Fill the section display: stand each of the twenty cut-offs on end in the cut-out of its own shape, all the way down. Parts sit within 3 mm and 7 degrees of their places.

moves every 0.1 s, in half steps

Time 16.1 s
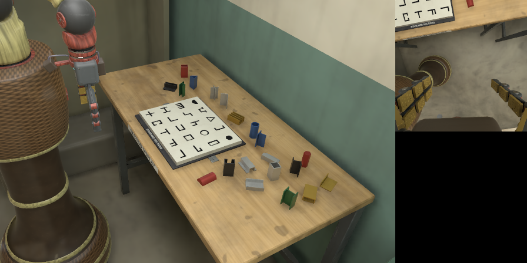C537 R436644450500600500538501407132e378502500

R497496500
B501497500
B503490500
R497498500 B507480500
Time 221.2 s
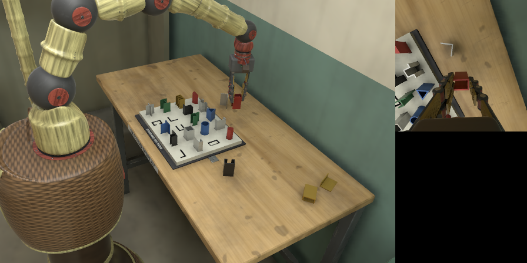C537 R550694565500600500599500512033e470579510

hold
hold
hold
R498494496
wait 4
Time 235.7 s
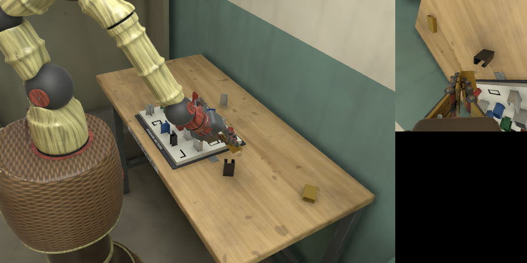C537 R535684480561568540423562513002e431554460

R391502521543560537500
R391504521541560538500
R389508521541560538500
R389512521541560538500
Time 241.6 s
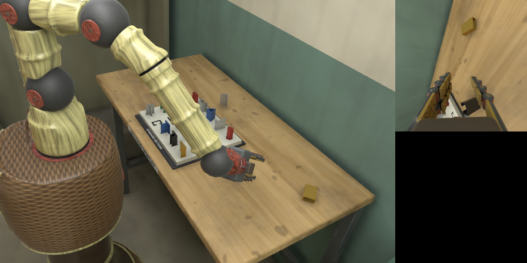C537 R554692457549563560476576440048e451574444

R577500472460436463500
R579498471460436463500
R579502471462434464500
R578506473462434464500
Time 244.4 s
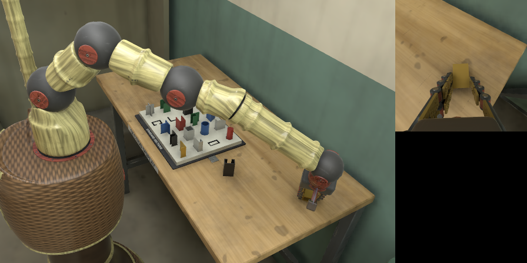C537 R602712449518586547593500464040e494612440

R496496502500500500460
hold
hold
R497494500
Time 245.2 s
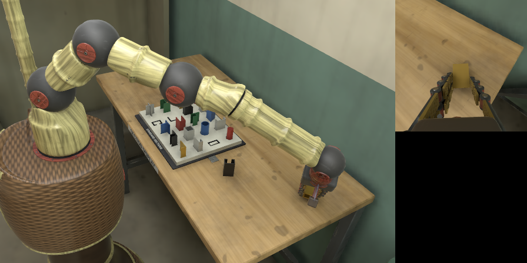C537 R602707449518587547593500464039e494609440

R496446502
R496454502
R497472500
R497486500
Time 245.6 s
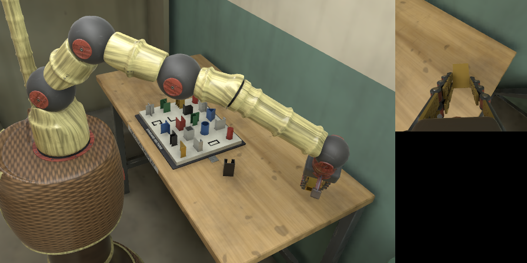C537 R602700449517587547594500465039e493604441

hold
hold
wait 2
R496494502
R495494503
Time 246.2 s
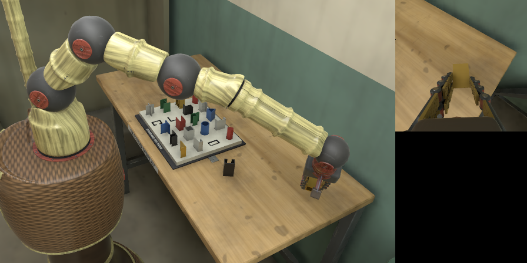C537 R602700449517587547594501465039e493604441

Re502514501
R495494503
hold
hold
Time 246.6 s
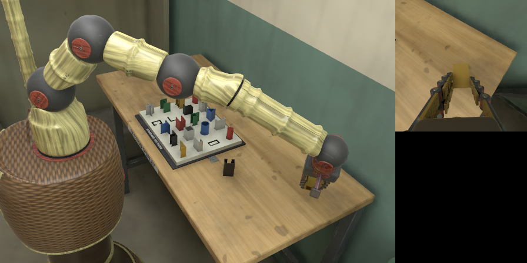C537 R601700449517587547594501465039e492604441

R486482512493496502500
R473468524485492503500
R451450548471482508500
R429446566457476512500e477438574
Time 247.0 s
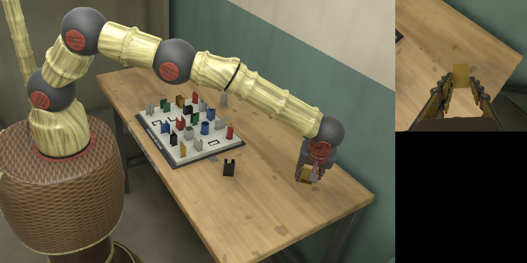C537 R595694455511592536596499472039e489597446

R415446581448470514500e465436592
R407454587443468513500
R403464589441468509500
R400474589441468507500
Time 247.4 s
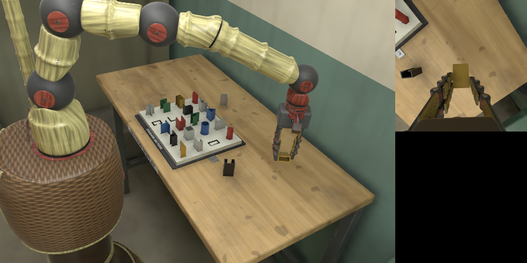C537 R577686472501600500600499493039e478582465

R398484590441466504500
R395492590440466501500
R392500590440468495500
R393504589439468493500
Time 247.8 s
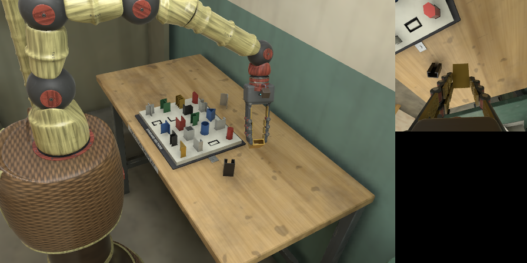C537 R557685490508591460599499516039e464575483

R392506588442468489500
R391510585444470486500
R391514579447470483500
R394518572450472483500
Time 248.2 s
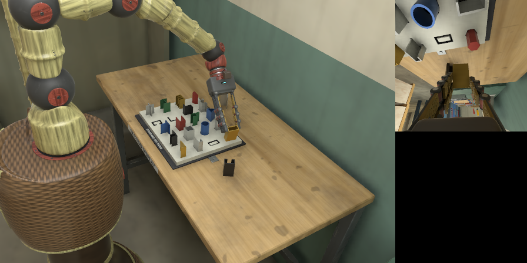C537 R535688507528568433593499538039e451577498

R404522562457474483500
R424526550466480485500
R453532527480488489500
R481534508491496495500
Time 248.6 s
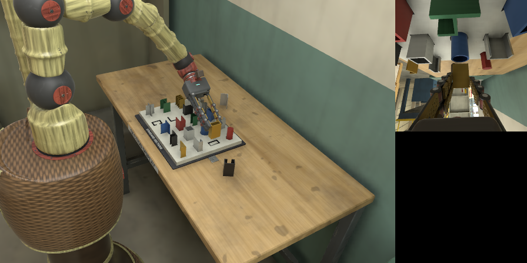C537 R522694516543550424587500549039e443584510

R497526498
R501514496
hold
R497498498
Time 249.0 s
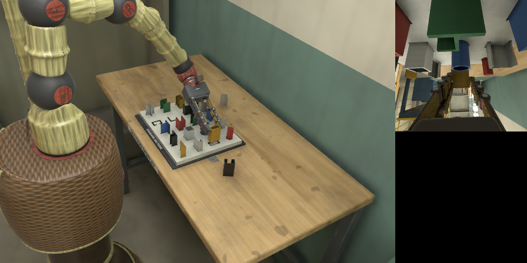C537 R522697516542550424587500549039e444587512

hold
hold
hold
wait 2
R502498494
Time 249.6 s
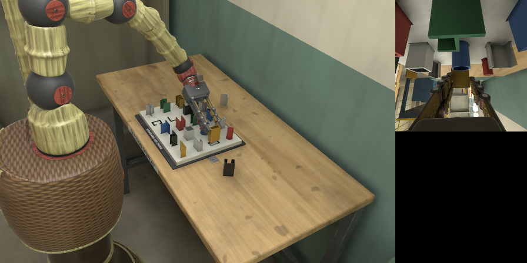C537 R522697516542550424587500549039e444587512

hold
hold
R498496496
R498496496
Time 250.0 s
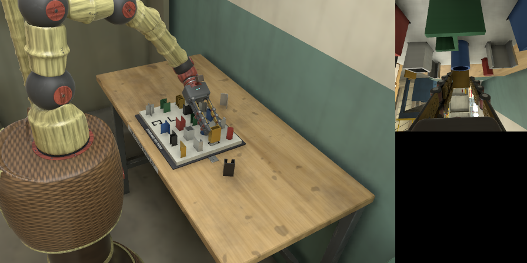C537 R523697515542550424587500549039e445587511

hold
hold
R498502499
R499506502
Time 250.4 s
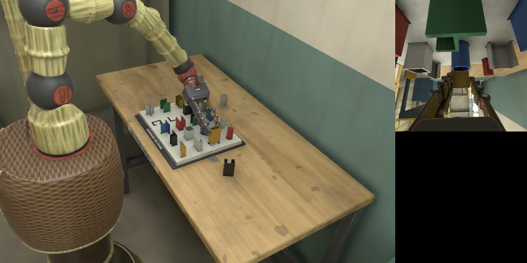C537 R522698515542550424587500549039e445587511

R499512502
R498514499
R498518496
R498518496502498501500
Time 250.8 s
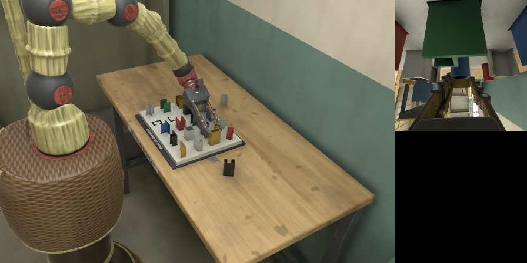C537 R523701516542550424587500549039e446589513

R498518496
R498516496
R498510499
hold
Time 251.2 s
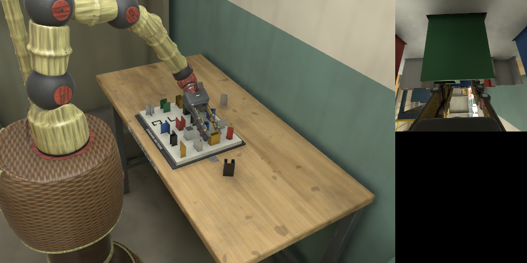C537 R523705516543550425587501549039e446591514

hold
hold
R498498496500500500510
hold
hold
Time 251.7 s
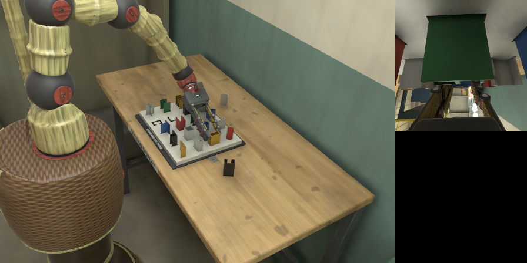C537 R522705516543550425587500550039e446592514

hold
hold
R500498497
hold
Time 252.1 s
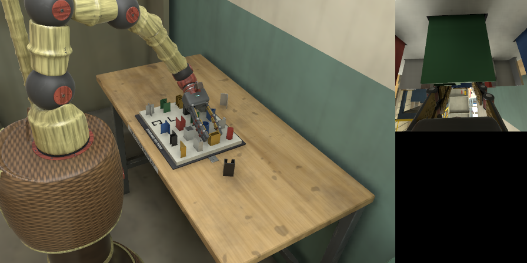C537 R522705515543550425587501550049e447592514

hold
R496494502
R489484517
R484468526504502501500
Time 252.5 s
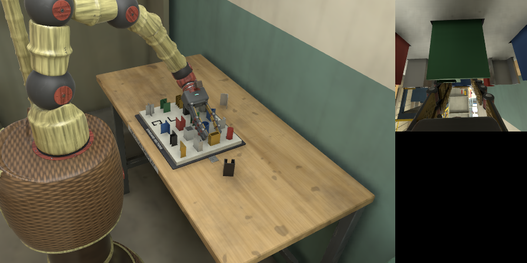C537 R521703518543550425587501550049e446591514

R490444515517510508500
R504428485533520516503e495432442
R527426440551530523500
R542440403560536525500
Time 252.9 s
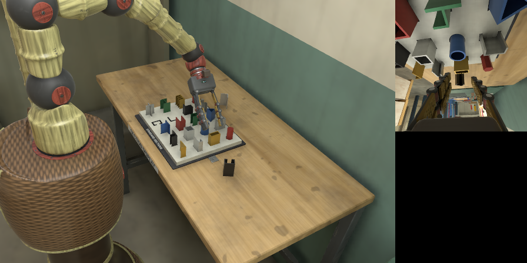C537 R524691513525572435593500536049e444579504

R548460385567538522500
R546480385567538518500
R540494386566536514500
R536502391564536510500e517480408
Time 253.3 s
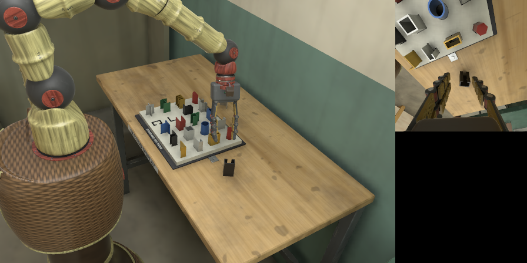C537 R533688490502596471599501511052e447566482

R529508400557532505500e515494420
R522514418547526499500e514504437
R511522448530516498500e516510461
R503526477514508498500
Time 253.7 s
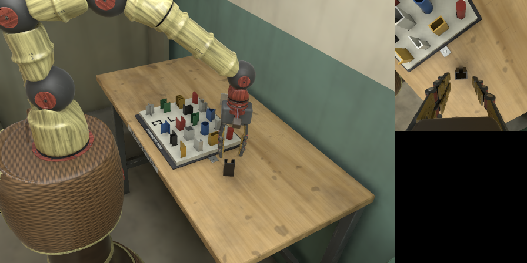C537 R538692476499600500600501495052e449565468

R498518496
R498506503
R496498502
hold
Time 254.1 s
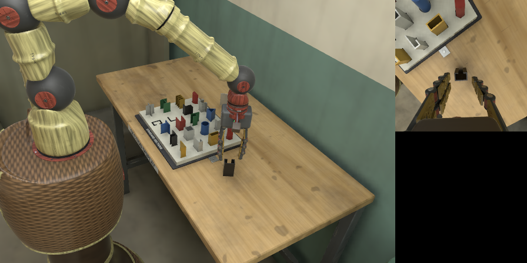C537 R538694476500600501600500495052e449567468

hold
hold
hold
R498498503
hold
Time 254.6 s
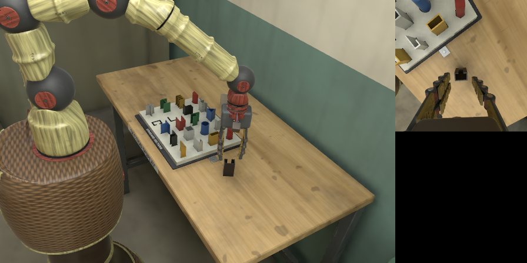C537 R538694476500600500600500495052e449566468

hold
hold
R497514500500498500500
R498530503
R496546502500498500500
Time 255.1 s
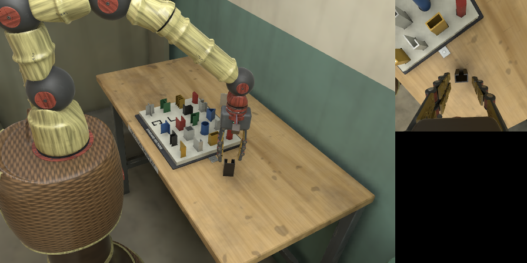C537 R537696476500600500600500496052e451568468

R499542502500500500460
R498534499500500500460
R500520500500500497460
R498510499
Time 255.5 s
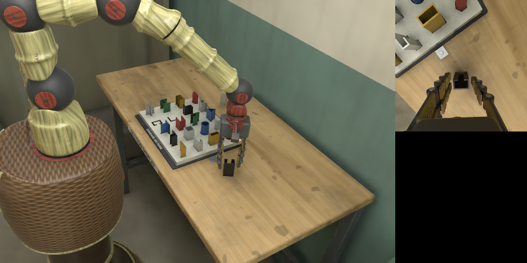C537 R538705477499600500600501496046e454571468

R496502499500500500462
R497496500500500500500
R498496499500500500490
R498496499500500500490
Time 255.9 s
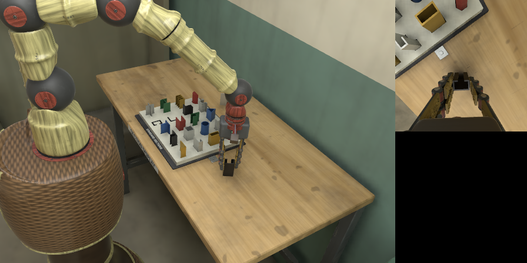C537 R537705477500600500600500496035e454571469

R498494499500500500490
R497486500
R497476500
R497460500
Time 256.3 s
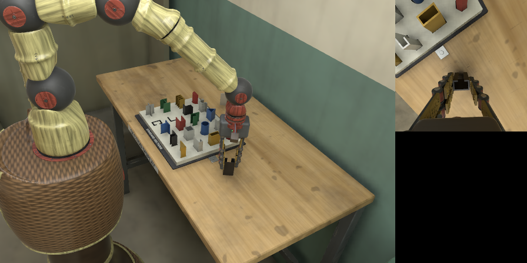C537 R537703477500600500600500496035e453570468

R498450499
R500446500
R497456500
R500472500
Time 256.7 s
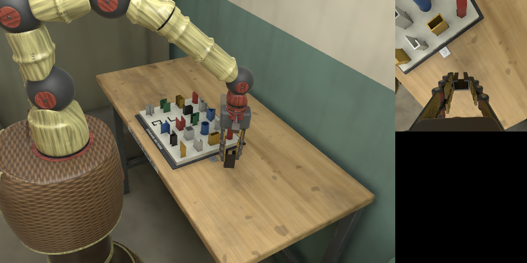C537 R537695477500600500600500496035e450566468

R498488499
hold
hold
hold
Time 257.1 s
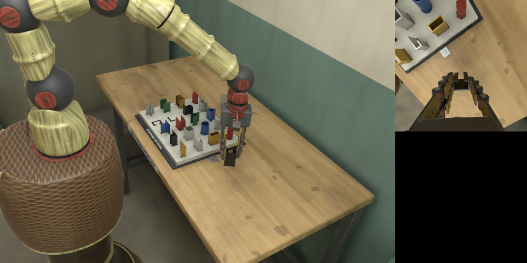C537 R537693477500600500600500496035e450566468

R489478507500510500500
R481460518500522500500
R466444537500542500500
R450444553500560500500
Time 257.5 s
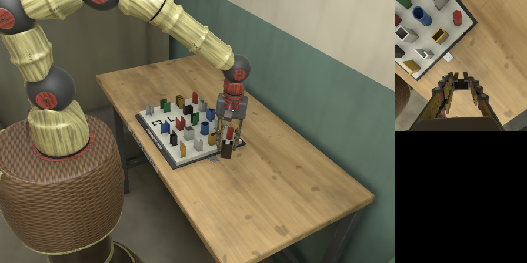C537 R534687480500600500598500481035e445562469

R440454565500572500500
R437470570502576501500
R435484571502578501500
R437488570502578501500
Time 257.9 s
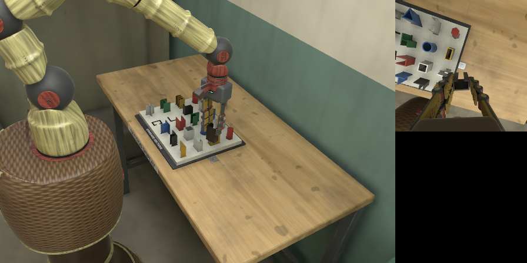C537 R521681495501600500572499430035e434557472

R432492569502578501500
R431494568502578501500
R429496566502578501500
R430496565502576501500
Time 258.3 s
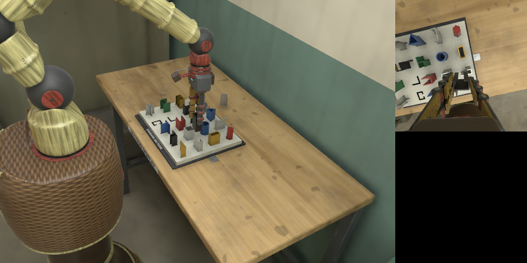C537 R509680507500600499533499405035e426554473

R429498563502576501500
R429500563503576502500
R427502562504576501500
R426502561503574500500
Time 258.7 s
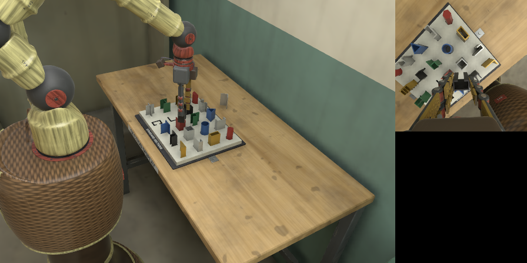C537 R493680522500600500475500403035e420553474

R423504558502574501500
R424510557502572501500
R425520555503572502500
R426528551503570502500
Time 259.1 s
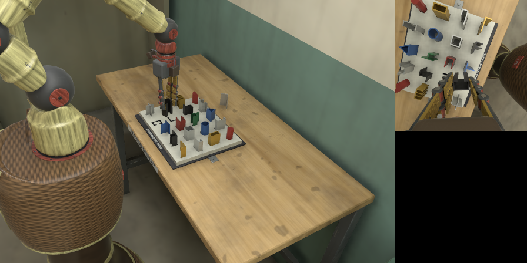C537 R478683534500600500431500427035e416552475

R432540543503562502500
R444550532502550501500
R465550518502530501500
R487542507
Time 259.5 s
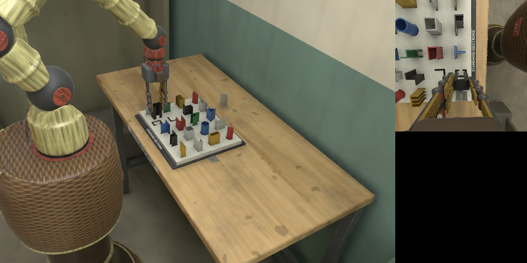C537 R469693540500600500413500450035e416555479

R498526499
R500514497
hold
hold
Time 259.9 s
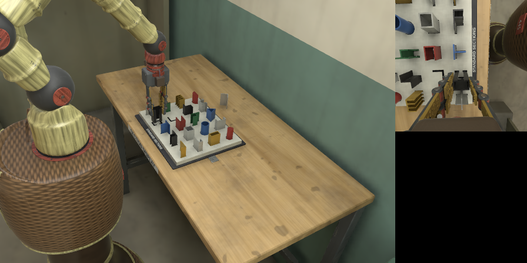C537 R469696540499600500413500450035e418556481

hold
hold
R500498497500502500500
hold
R500500497
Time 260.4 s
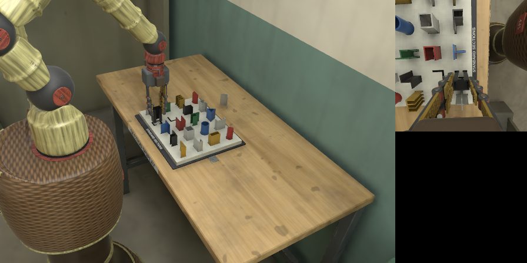C537 R469696540499600500413500451035e418556481

R501504496
R501510496
R500512497
R498516499
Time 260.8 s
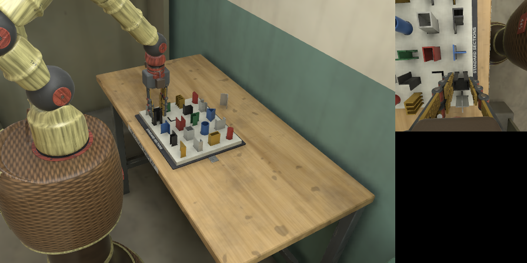C537 R469698540499600500413499451035e419557482

R498516499
R498518496
R500516497
R500512497
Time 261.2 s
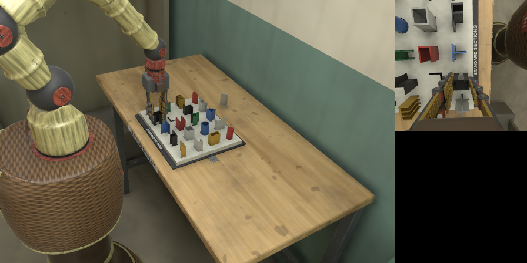C537 R469703539499600500413499451035e421559484

hold
hold
R500500497500500500510
hold
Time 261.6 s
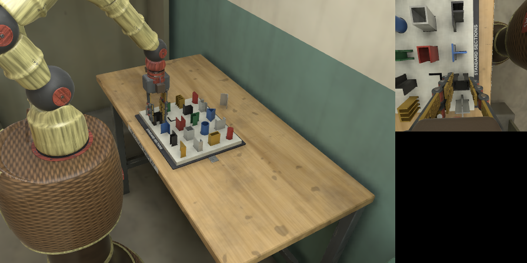C537 R469703540499600500413499451035e421559484

hold
hold
hold
hold
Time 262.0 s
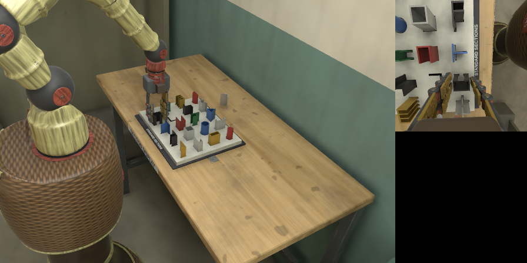C537 R469704540499600500413499451045e421559484

R497492498
R497472498
R503448500
R526426513500506500500
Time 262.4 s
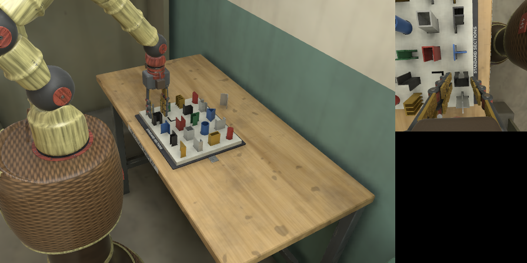C537 R470697540499600500413500451045e419557482

R550420527500512500500
R581432546500520500500
R600454557500524500474
R612474564500526500500
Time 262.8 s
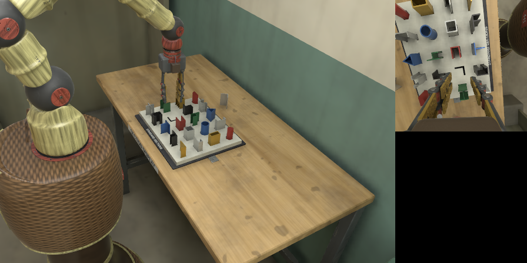C537 R486686550499600500407499464045e425555486

R614482566500526500500
R614490566501528498500
R615494564501528496500
R614498563501526496500
